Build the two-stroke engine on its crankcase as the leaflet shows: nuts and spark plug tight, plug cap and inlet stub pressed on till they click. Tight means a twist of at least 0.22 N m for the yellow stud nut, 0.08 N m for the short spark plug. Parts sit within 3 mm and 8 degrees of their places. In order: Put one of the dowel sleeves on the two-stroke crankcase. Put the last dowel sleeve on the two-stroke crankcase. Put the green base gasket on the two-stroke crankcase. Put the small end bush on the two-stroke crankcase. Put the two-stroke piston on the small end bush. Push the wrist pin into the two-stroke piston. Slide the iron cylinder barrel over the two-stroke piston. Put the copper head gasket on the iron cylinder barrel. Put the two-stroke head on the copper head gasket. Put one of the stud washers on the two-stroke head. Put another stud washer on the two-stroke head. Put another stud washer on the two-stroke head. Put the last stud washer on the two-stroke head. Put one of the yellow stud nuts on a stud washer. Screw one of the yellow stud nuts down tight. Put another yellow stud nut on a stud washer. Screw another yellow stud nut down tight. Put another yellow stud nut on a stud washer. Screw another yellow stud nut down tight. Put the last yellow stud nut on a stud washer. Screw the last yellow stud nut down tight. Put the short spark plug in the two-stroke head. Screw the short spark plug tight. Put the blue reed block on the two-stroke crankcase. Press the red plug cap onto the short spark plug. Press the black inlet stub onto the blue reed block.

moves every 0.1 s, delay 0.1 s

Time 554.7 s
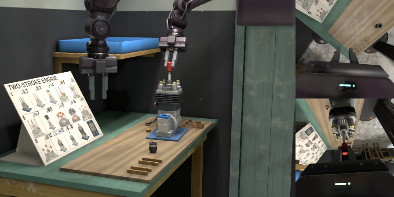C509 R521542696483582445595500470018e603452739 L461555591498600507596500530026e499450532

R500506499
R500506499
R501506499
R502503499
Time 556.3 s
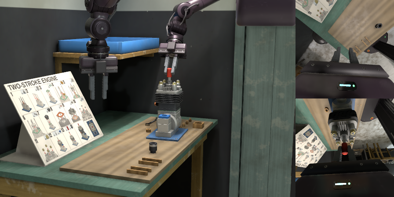C509 R521548696483582445595500470018e600454738 L461555591498600507596500530026e499450532

hold
hold
hold
hold
R501506499
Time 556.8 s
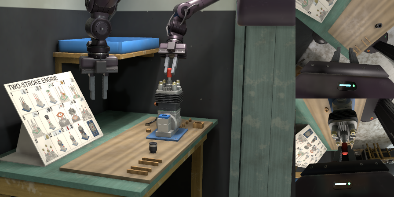C509 R521548696483582445596500470018e600454738 L461555591498600507596500530026e499450532

R501502499
R501499499
R501497499
R501496499
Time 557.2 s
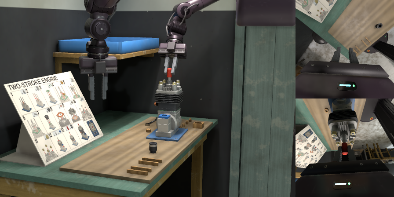C509 R521548696483582445596500470018e600454738 L461555591498600507596500530026e499450532

hold
hold
hold
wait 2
R501497499
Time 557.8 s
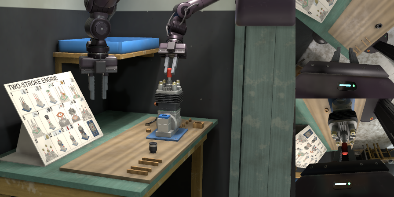C509 R521548696483582445595500470018e601454738 L461555591498600507596500530026e499450532

R501498499
hold
hold
hold
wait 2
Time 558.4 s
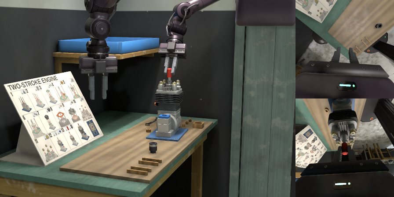C509 R521548696483582445595500470018e601454738 L461555591498600507596500530026e499450532

R501498499500500500514
hold
hold
hold
hold
